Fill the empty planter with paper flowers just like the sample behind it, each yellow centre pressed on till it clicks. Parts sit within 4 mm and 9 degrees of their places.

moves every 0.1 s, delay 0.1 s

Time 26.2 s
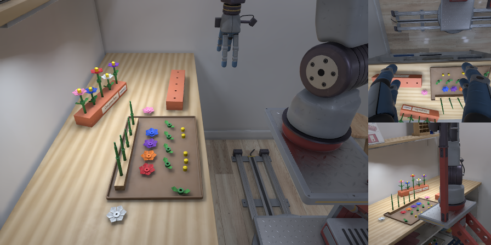C538 R540588475500600500502500400126t518426647i518574647m482574647r482426647e574459418

hold
B500495500
B500483500
B500467500
B501453500
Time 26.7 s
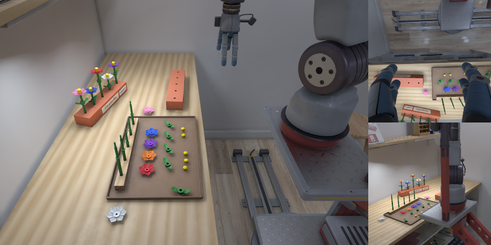C538 R540588479500600500502500400126t518426647i518574647m482574647r482426647e574459421

B501446500
B500446500
B500452500
B501463500
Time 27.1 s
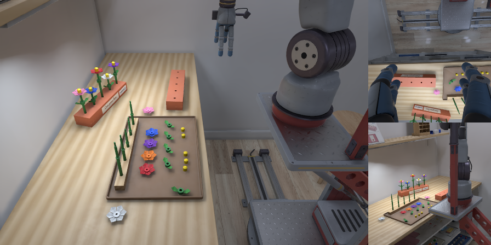C538 R539588502500600500502500400126t518426647i518574647m482574647r482426647e573459442

B500479500
hold
hold
hold
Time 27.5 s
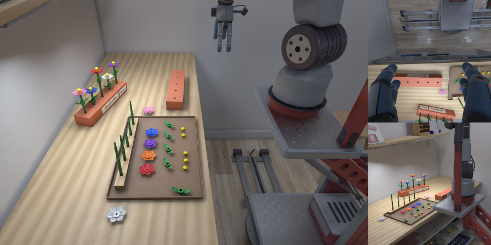C538 R539588510500600500502500400126t518426647i518574647m482574647r482426647e573459453

hold
hold
R497501498t500501500i500499500m500499500r500501500
R493503494t500505500i500495500m500495500r500505500
R486505489500502500500t500508500i500492500m500492500r500508500
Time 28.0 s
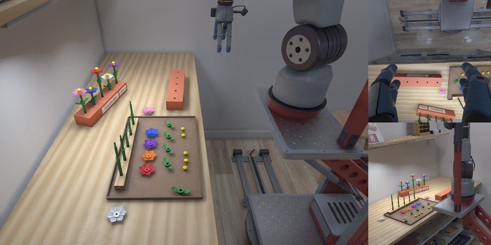C538 R538588509500600500502500400126t518426647i518573647m482573647r482426647e573459452

R479507485500504501500t500510500i500490500m500490500r500510500
R471510479500509501500t500510500i500490500m500490500r500510500
R466512474500513502500t500508500i500490500m500490500r500510500
R463513472500516502500t500506500i500489500m500489500r500511500
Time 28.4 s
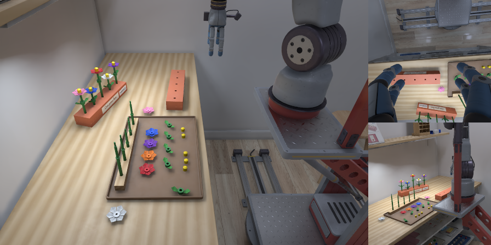C538 R530591503499600500495500400109t518438647i518562647m482562647r482438647e569459452

R462513472500518503500t500505500i500489500m500489500r500511500
R461513471501519503500t500506500i500489500m500489500r500511500
R462513471501519503500t500507500i500489500m500489500r500511500
R462514471500519503500t500508500i500489500m500489500r500511500
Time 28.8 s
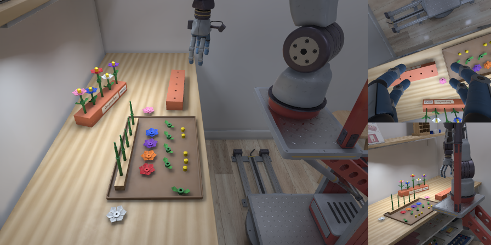C538 R513597491496600502469501405088t518445647i518550647m482550647r482450647e560461450

R462513471500519503500t500508500i500489500m500489500r500511500
R461513470501519502500t500508500i500489500m500489500r500511500
R461514471501519502500t500508500i500488500m500488500r500512500
R462515471501518503500t500508500i500490500m500490500r500510500
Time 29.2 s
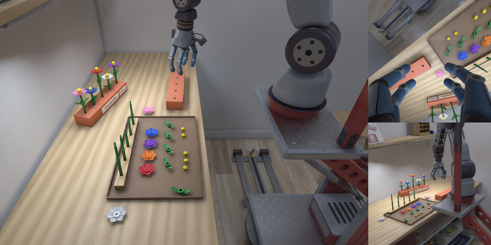C538 R496603478494600505444501417066t518455647i518537647m482537647r482463647e549465447

R462514471502518503500t500509500i500495500m500495500r500505500
R462515471502519502500t500510500i500496500m500496500r500504500
R461515471501519502500t500511500
R462516471501519502500t500502499i500495499m500495499r500506499
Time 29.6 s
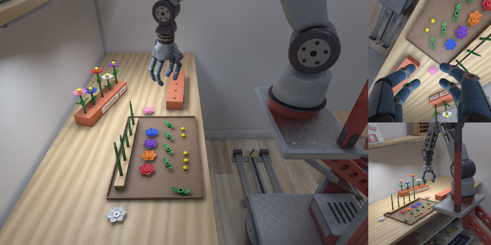C538 R480609465493599509423501436046t518466647i518528647m482528647r482472647e536470442

R462516471502519502500t500501500i500499500m500499500r500501500
R462517472502519502500t500501500
R463518473502518502500t500504500r500498500
R467519475502515501500i500501500m500501500
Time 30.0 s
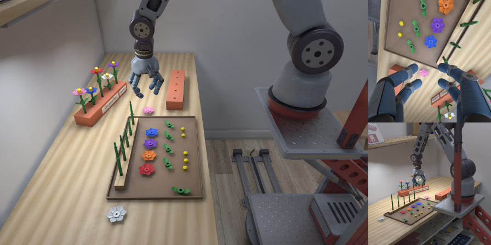C538 R463616453494599514408500460039t518470647i518525647m482525647r482475647e522479435

R471519477501511501500
R477517483500507501500
R483516488
R491513493500501500500
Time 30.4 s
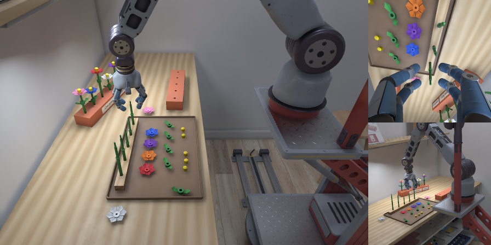C538 R450624444496599517403500476037t518473647i518526647m482526647r482474647e511489429

R496509497
R499504500
hold
R500500500
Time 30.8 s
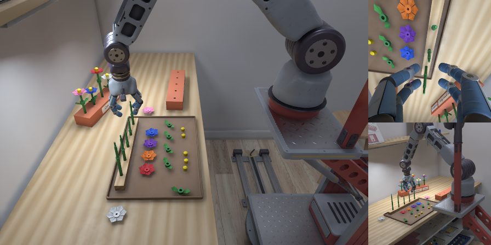C538 R448628442496599517403500477037t518473647i518526647m482526647r482474647e508493428

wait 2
R501507498t500504500i500496500m500496500r500504500
R501515496t500505500i500494500m500494500r500505500
R501520496501501500500t500505500r500505500
R501519498t500505500i500494500m500494500r500505500
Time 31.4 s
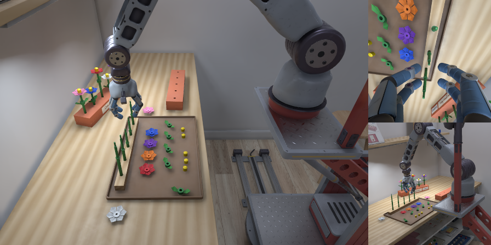C538 R448631441496599517403500477031t518477647i518524647m482524647r482476647e507494428

R501516499t500505500i500494500m500494500r500505500
R500510500t500505500i500494500m500494500r500505500
R500505499t500505500i500494500m500494500r500505500
Rt500505500i500494500m500494500r500505500
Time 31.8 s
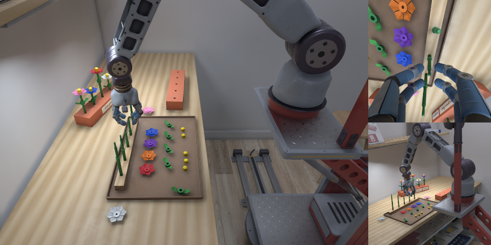C538 R448638440496598518402500478018t518483647i518517647m482517647r482482647e503499427

R500500500t500505500i500494500m500494500r500505500
Rt500505500i500494500m500494500r500505500
Rt500505500i500494500m500494500r500505500
Rt500501500i500499500m500494500r500505500
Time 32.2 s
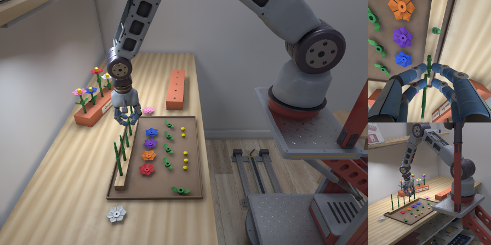C538 R448638440496598518402500478006t518488647i518511647m482510647r482487647e503499427

Ri500499499r500506500
R500500500r500506500
R500496500t500504498i500493497m500496497r500503498
R500491500i500493498
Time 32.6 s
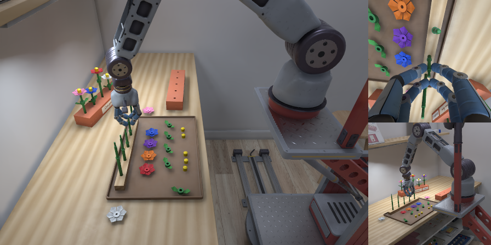C538 R448638440496598517402500478006t518489647i518510647m482506648r482492647e503499427

R500484500m500495498r500502498
R500479500t500504499
R502475501
R505474503
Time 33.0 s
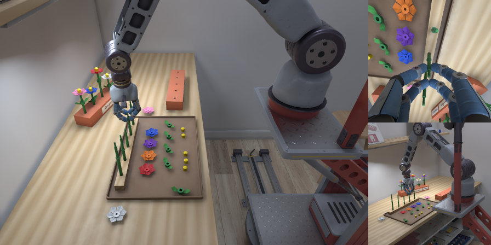C538 R448632440496598518402500478004t518489647i518509647m482505647r482492646e506495427

R512473509500501500500
R519474516500502500500
R527478526500504500500
R531483533500505500500
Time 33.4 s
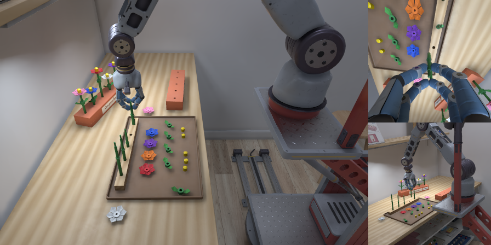C538 R453621444496598518402500479004t518489647i518509648m482505647r482492647e514486429

R531488540500505500500
R529492543500505499500
R527495546500505499500
R525497548500504500500
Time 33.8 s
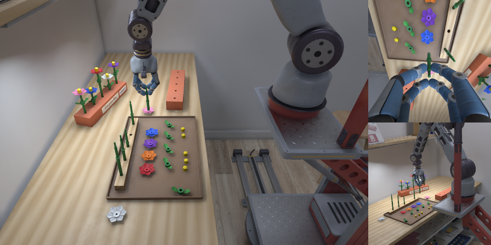C538 R466615460497598517401500487004t518489647i518509648m482505647r482492647e523478438

R522498549500504500500
R520499549500505500500
R518501550501505500500
R518503551501505499500
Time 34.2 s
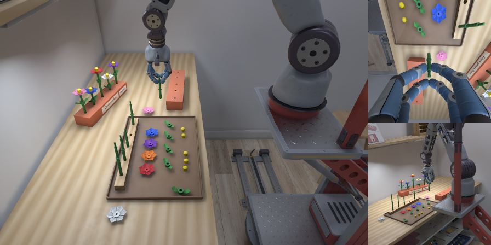C538 R476614481498599517400499493004t518489647i518509648m482505647r482492647e529477449

R517505550500505499500
R516506549500505500500
R515507544501504500500
R513509538501503500500
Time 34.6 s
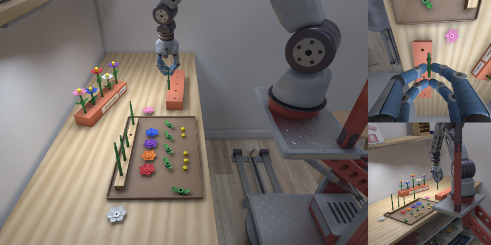C538 R484616503500599517400500501004t518489647i518509648m482505647r482492647e532480462

R511511528
R508512520
R505511511
R502509505
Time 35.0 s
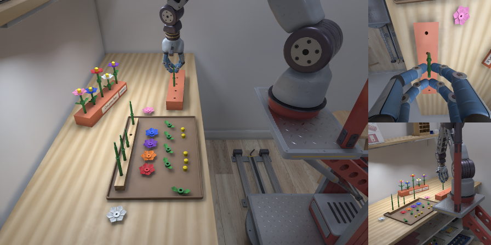C538 R489620516501598517400500503004t518489647i518509648m482505647r482492647e533484470

hold
R500501500
hold
R500500500500501500500
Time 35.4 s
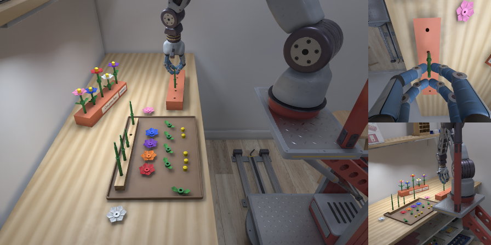C538 R489623517501598518400500503004t518489647i518509648m482505647r482492647e532485471

hold
hold
R501503500
R502506501
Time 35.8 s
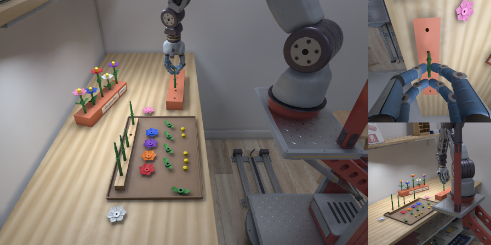C538 R489623517501598518400500504004t518489647i518509648m482505647r482492647e532485471

R502507501
R501507500
R500506500
R500506500
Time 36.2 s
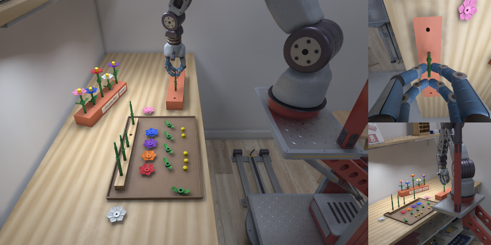C538 R490626518501598518400500504004t518489647i518509648m482505647r482492647e531487473

R500507500
R500508500
R500509500
R500510500
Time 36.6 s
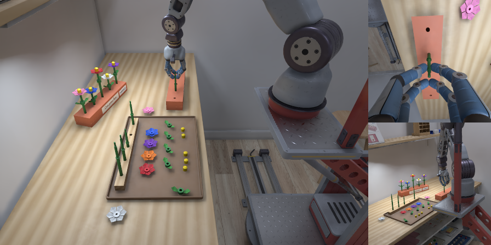C538 R490629518501598518400500504004t518489647i518509648m482505647r482492647e530489474

R500511500
R500510500
R500507500
R500504500
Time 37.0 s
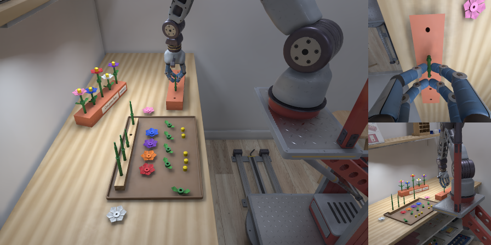C538 R490633518501598518400500504004t518489647i518509648m482505647r482492647e528492475

hold
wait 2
Rt500502499i500497499m500498499r500502499
R500499500t500501500i500499500m500499500r500501500
Rt500499500i500501500m500501500r500499500
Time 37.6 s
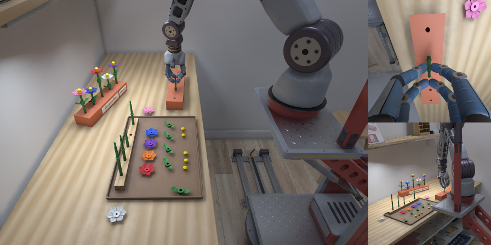C538 R490634518501598518400500504004t518489647i518510648m482505647r482491647e528492476

R500498500t500499500m500501500r500499500
R500495500t500499500i500501500m500502500r500499500
R500490500t500498500i500501500r500498500
R500483500t500495500i500505500m500505500r500495500
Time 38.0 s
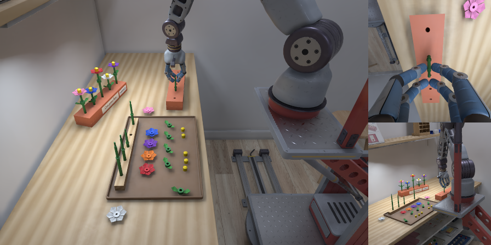C538 R490632518501598518400500504007t518488647i518511648m482506647r482490647e528491475

R500478499t500493500i500508499m500511500r500492500
R499479496500501500500t500491500i500510499m500514500r500489500
R499484492500504500500t500490499i500511499m500515500r500488500
R499491486500510500500t500489500i500511500m500514500r500488500
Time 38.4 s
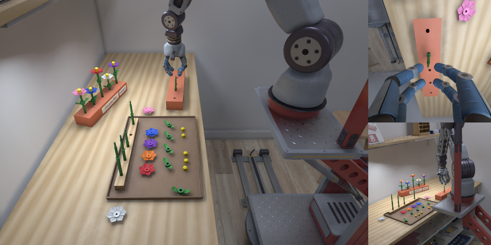C538 R490624516501598518400500505024t518479647i518519647m482517647r482481647e531486472

R500496481500515500500t500493500i500509500
R499499480500518500500t500497500
R499501482500519500500
R499503483500519500500
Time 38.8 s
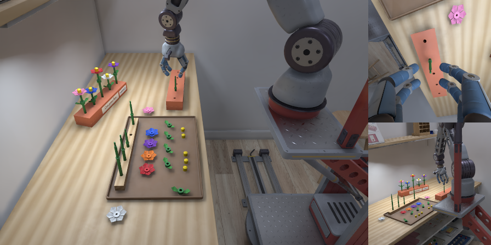C538 R489622509505598517404500528042t518471647i518529647m482528647r482472647e531483467

R499504483500518500500
R499504483500518500500
R499504483499519500500
R499504484499519500500
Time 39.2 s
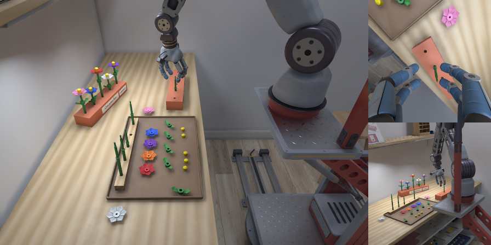C538 R489624501509598515416500553042t518471647i518529647m482529647r482471647e528484464

R499505484500519500500
R500505484500519500500
R500505483500519500500
R499505484500519500500
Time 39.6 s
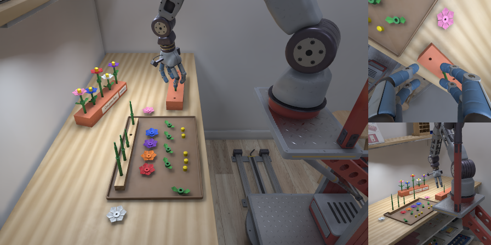C538 R489626494513598512434500575042t518471647i518529647m482529647r482471647e525485462

R499505484500518500500
R499506484500518500500
R500506484500519500500
R500506484500519500500
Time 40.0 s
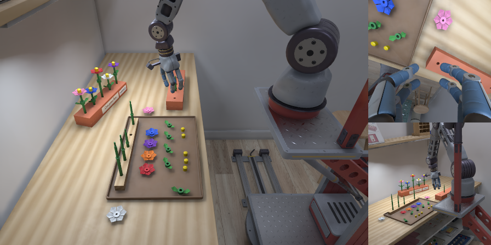C538 R489628487516598508458499591042t518471647i518529647m482529647r482471647e523486460

R499505484500519500500
R499506484499519500500
R500506485499518500500
R500506484500518500500
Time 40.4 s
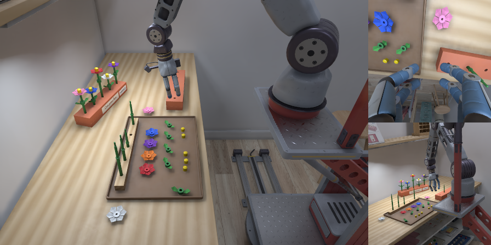C538 R489631480518598503485500599042t518471647i518529647m482529647r482471647e521488458

R500507484500519500500
R500507484500519500500
R499507485500519500500
R499506485500519501500
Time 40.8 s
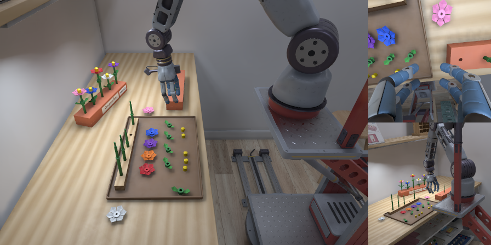C538 R489633473518598498514500599042t518471647i518529647m482529647r482471647e518489456

R500507485500518501500
R500507485500518500500
R500508485500519500500
R500508485500519500500
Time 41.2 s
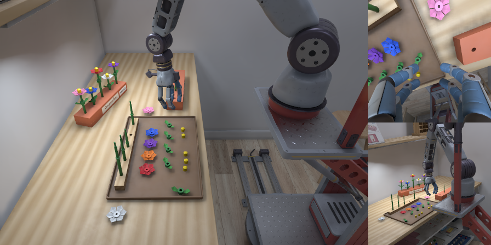C538 R488637466516598493541499591042t518471647i518529647m482529647r482471647e517490455

R500509485500519500500
R499510485500518500500
R500511484500518500500
R500515485500515500500
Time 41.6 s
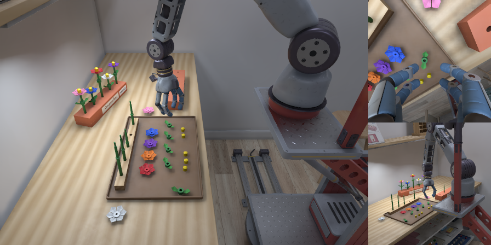C538 R488641460514599490564499577042t518471647i518529647m482529647r482471647e514492454

R500517486499511500500
R499514491499507500500
R500509496
R500505499
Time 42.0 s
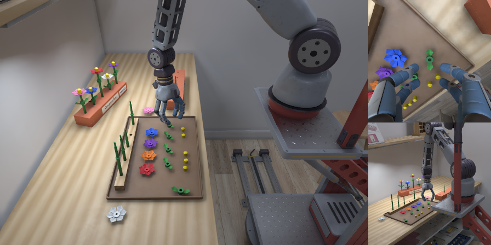C538 R488647455512598487575500566042t518471647i518529647m482529647r482471647e510496453

hold
hold
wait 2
R500506500t500504500i500496500m500495500r500504500
R501512500500500501500t500508500i500492500m500492500r500507500
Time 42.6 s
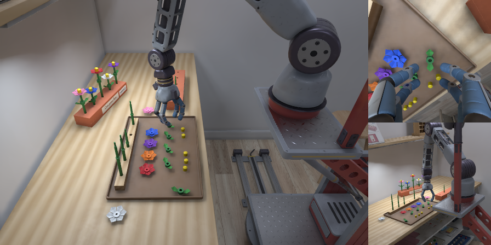C538 R488648454512598487575500566042t518471647i518529647m482529647r482471647e510497453

R501516500t500510500i500489500m500489500r500510500
R501516501t500511500i500488500r500512500
R500513501t500506500i500494500m500494500r500506500
R501509500t500505500i500494500m500495500r500506500
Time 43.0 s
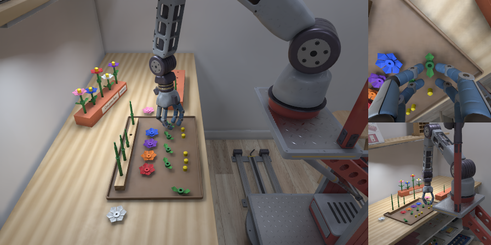C538 R488654455511598487575500566019t518483647i518518647m482518647r482482647e507502454

Rt500502499i500497499m500496499r500502499
hold
hold
Ri500498499
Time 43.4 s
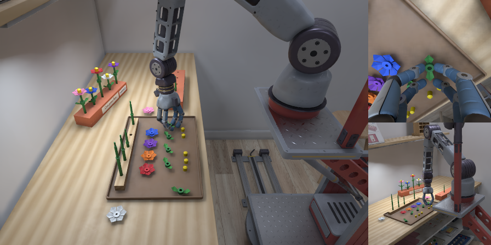C538 R488656455511598487575500566016t518485647i518516647m482514646r482485646e506504455

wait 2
R500496500
R500492500
R500485503
R500479507501502500500
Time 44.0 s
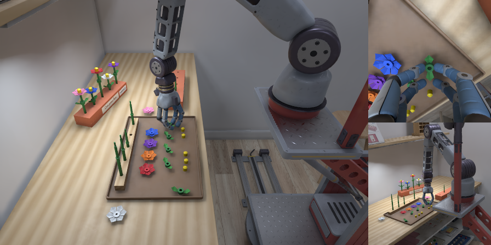C538 R488654455511598487575500566015t518485646i518516647m482514646r482485646e507502454

R501474517501507500500
R502472526500512500500
R504471534499516500500
R504471538500517500500
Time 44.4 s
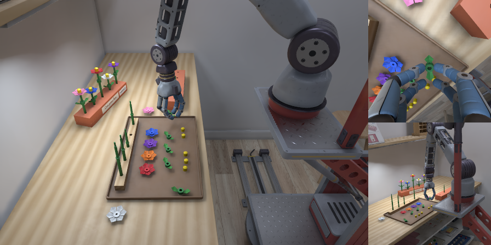C538 R489644461510599486581500558015t518485646i518516647m482514646r482485646e514494457

R504472541500518500500
R504473541500518500500
R505475542500518499500
R504476542500518499500
